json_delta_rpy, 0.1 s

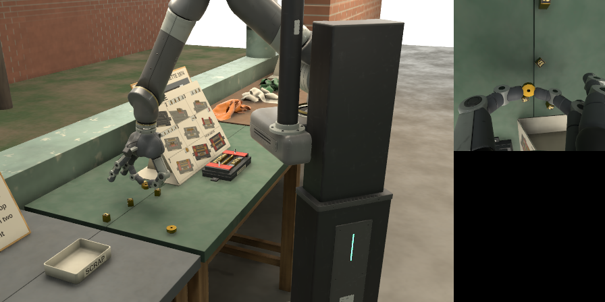R 251 474 860, 5 6 -100, 74 67 8, 18, tips 0 -23 158, 30 108 169, 0 18 160, -30 108 169. Base. Camera -1080 676 1462, 88 -31 -35, -33 -94 0

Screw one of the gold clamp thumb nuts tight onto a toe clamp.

{"arm": {"position": {"x": -12.9, "y": -19.4, "z": 11.9}, "rotation": {"roll": -0.4, "pitch": 0.0, "yaw": -2.7}, "grip": 0.02, "index": {"index_x": 0.0, "index_y": -1.4, "index_z": 1.0}, "middle": {"middle_x": 0.0, "middle_y": -1.0, "middle_z": 0.0}, "ring": {"ring_x": 0.0, "ring_y": -1.4, "ring_z": 0.0}}}
